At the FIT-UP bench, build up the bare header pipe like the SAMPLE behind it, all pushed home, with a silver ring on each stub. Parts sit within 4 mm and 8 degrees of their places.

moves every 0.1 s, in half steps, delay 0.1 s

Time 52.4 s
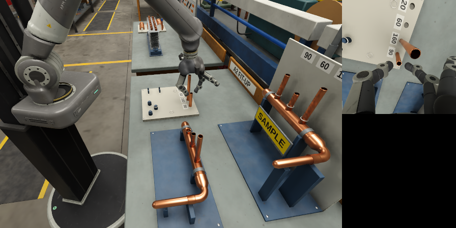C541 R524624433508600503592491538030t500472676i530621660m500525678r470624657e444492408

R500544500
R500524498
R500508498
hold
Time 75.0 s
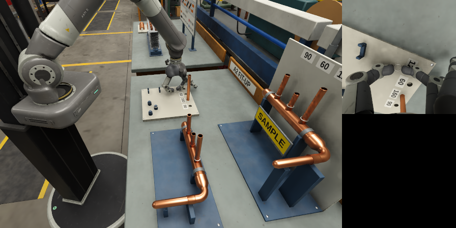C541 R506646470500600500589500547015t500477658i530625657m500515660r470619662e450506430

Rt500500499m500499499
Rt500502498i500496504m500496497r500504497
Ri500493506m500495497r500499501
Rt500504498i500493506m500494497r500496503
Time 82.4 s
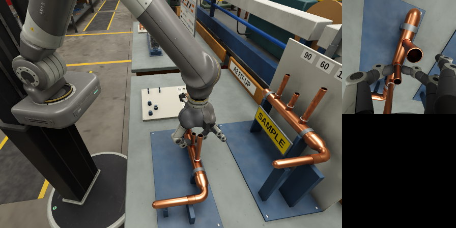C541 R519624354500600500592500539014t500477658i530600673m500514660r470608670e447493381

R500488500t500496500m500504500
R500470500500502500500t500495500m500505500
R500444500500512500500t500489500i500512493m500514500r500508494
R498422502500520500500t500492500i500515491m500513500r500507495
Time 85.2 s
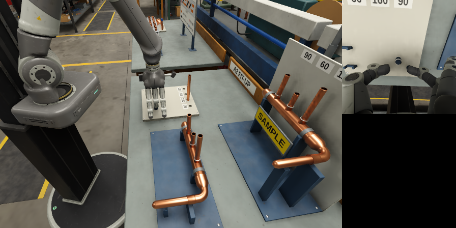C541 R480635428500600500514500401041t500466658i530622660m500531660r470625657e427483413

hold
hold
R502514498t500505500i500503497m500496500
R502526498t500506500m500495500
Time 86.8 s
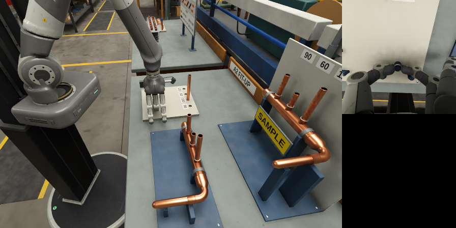C541 R480642428500600500514500401014t500478659i530621661m500515661r470625657e433487416

Ri500497502m500496497r500493506
Rt500504498i500495504m500494497r500493506
Ri500495504r500492506
Ri500498502r500492506
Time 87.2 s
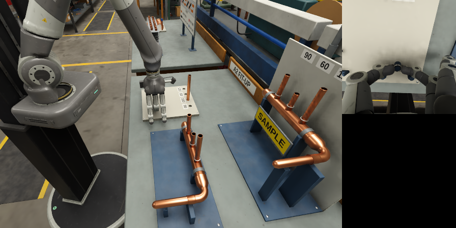C541 R480642428500600500514500401014t500478658i530613666m500514660r470618663e433487416

Ri500499501r500492506
R500498500r500492505
R500494500
R500490500
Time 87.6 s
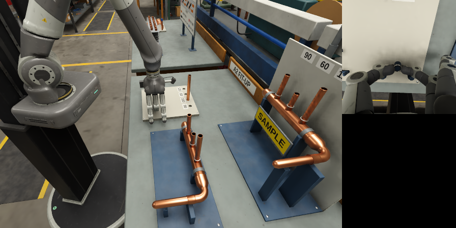C541 R480642428500600500514500401013t500478658i530611668m500515660r470608670e433487416

R500486500r500495503
R500484500r500494503
R500480500
R500464500500498500500
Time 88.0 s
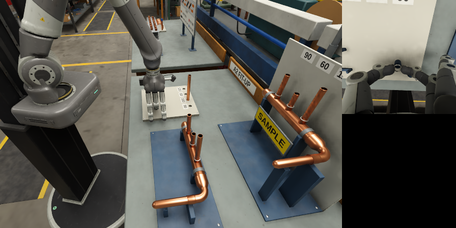C541 R480639428500600500514500401013t500478658i530611669m500515660r470602673e431486415

R500444500500494500500
R499422496500488500500
R505406493500484502500
R514406479500480502500
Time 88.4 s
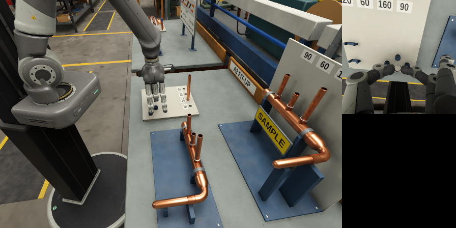C541 R480625427501600500520500402013t500478658i530611669m500515660r470600674e421480410

R523414463500476500500
R536428444500472500500
R545440428498470502500
R551452419498470502500
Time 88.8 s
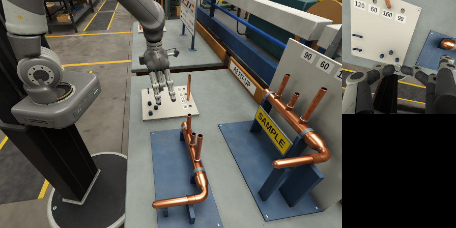C541 R486607418501600501539500408013t500478658i530610669m500515660r470600674e411476401

R553462416500468500500
R553468414500468500500
R554472412498468500500
R554476412498470500500
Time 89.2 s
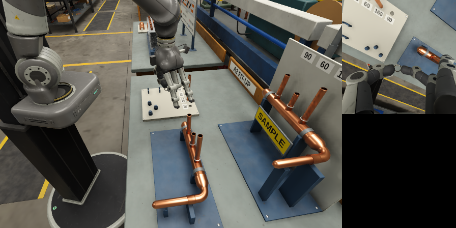C541 R497598399500600501560500420013t500478658i530610669m500515660r470600674e413476397

R554478412498472500500
R556478410500474500500
R554484412500478500500
R545496426500484500500
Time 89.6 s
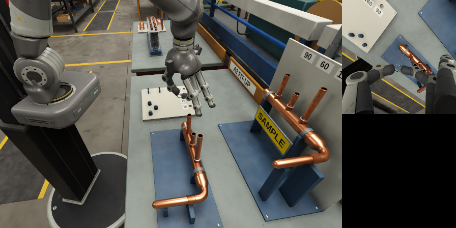C541 R509594379500600501575501434013t500478658i530610669m500515660r470600674e422479394

R534508444498488498500
R522530467498494498500
R509546486
R502544498
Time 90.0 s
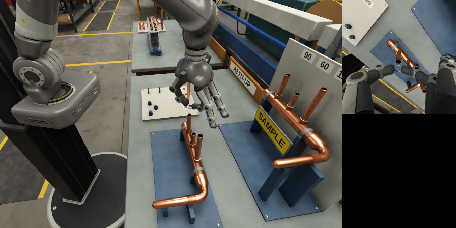C541 R516598369499600500580501440013t500478658i530611669m500515660r470600674e431483392

R498530500500500498500
R498514500
hold
hold
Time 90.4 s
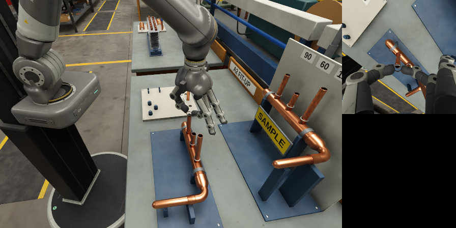C541 R516603369500600500580500440013t500478658i530610669m500515660r470600674e434484392

hold
R500502500
R502506502
R500508502
R500506502
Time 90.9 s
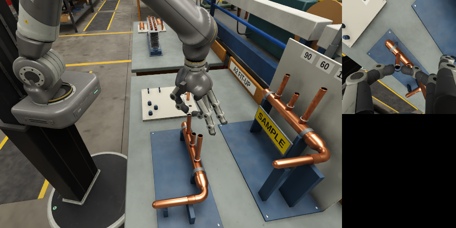C541 R516604369500600500580500440013t500478658i530610669m500515660r470600674e434484392

R500506500
R500506500
R500508500
R500508500
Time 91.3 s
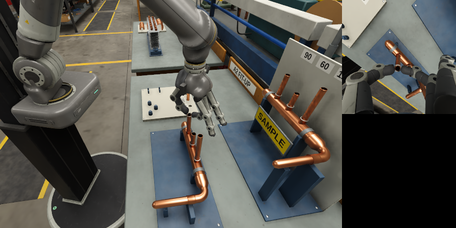C541 R516606369500600500580500440013t500478658i530610669m500515660r470600674e435485392

R500510498
R500510498
hold
hold
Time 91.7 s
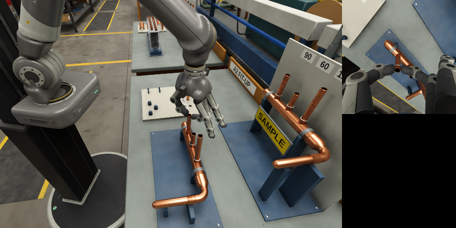C541 R516608369500600500580500440013t500478658i530610669m500515660r470600674e436485392

hold
R500512500
R500526500
R500538500
R500544500
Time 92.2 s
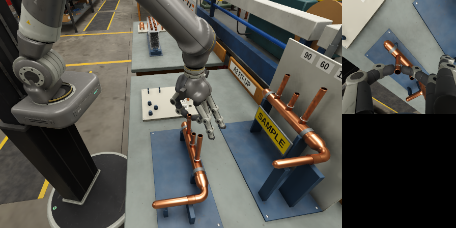C541 R516610369500600500580500440013t500478658i530611669m500515660r470600674e437486392

R500546500
R500544500
R500538500
R500530500
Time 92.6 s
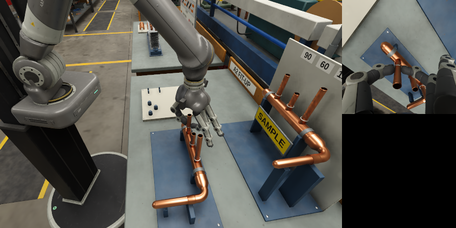C541 R516620369500600500580500440013t500478658i530610669m500515660r470600674e443489391

R500516500
hold
hold
R500502498t500503499i500500499m500495498
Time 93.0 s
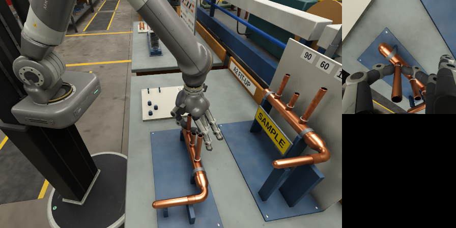C541 R516624369500600500580500440013t500478658i530610669m500515660r470600674e445491391

Rt500501500m500498499
R500502500t500499500i500501500m500501500
R500498500t500498500m500502500
R500486500t500496500m500504500
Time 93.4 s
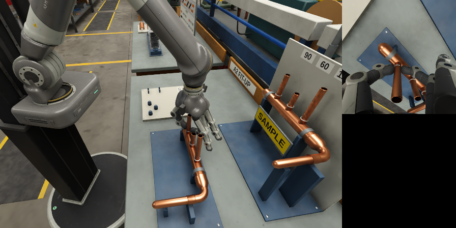C541 R516624369500600500580500440014t500478658i530607671m500515660r470600674e445491391

R498468498t500495500m500505500
R494444499t500489500i500508494m500514500r500512493
R487426498t500486504i500511492m500521506r500518489
R481416498t500482514i500511491m500521516r500519488
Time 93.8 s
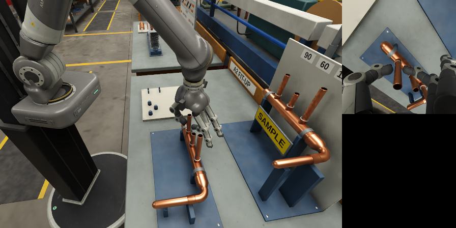C541 R516618369500600500580500440026t500472658i530611668m500521660r470602672e441488391

R475414499t500475517i500508493m500525516r500513490
R465416497t500472512m500526510r500507494
R454422493t500471506i500503497m500528504r500504496
R439432491t500476502m500523501r500503498
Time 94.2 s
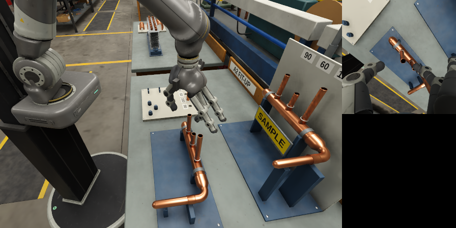C541 R510599368501600500580499440083t500446674i530623658m500552677r470622660e427481391

R431446491t500486500
R437458492t500493499
R452470493
R475486495
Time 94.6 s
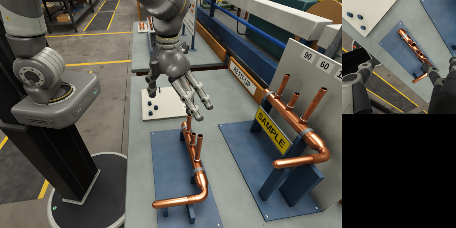C541 R496586367501600500580499440128t500423676i530624657m500575679r470625657e410475390

hold
hold
hold
hold
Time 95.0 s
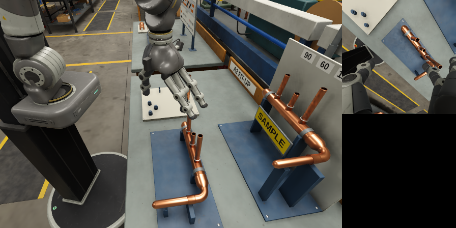C541 R493584366500600500580500440129t500423676i530624657m500575678r470624657e406475389

hold
R500500500
hold
hold
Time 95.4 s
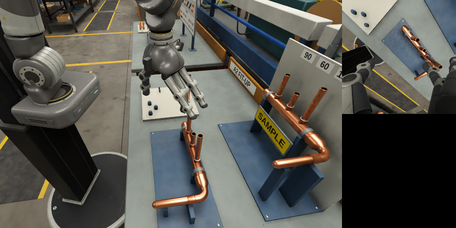C541 R493585366500600500580500440129t500422676i530624657m500575678r470624657e406475389

hold
hold
hold
hold
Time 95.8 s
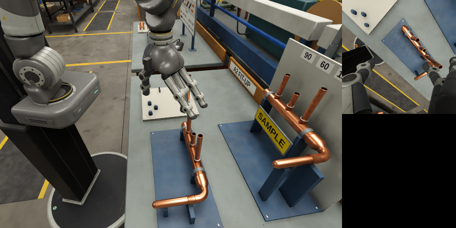C541 R493584366500600500580500440129t500422676i530624657m500575678r470624657e406475389

done
